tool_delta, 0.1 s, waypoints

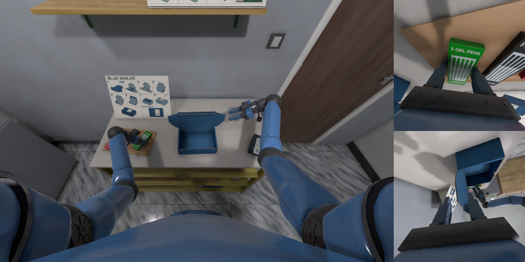R 200 628 551, -81 58 10, -12 1 -99, 39. L -366 804 487, 21 91 37, -87 0 50, 58. Base. Head 0 55. Camera 1628, 0 82 57, 100 0 0

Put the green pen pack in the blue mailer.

R500500500500500502500 L500500500500501499497 B501500500 E505501
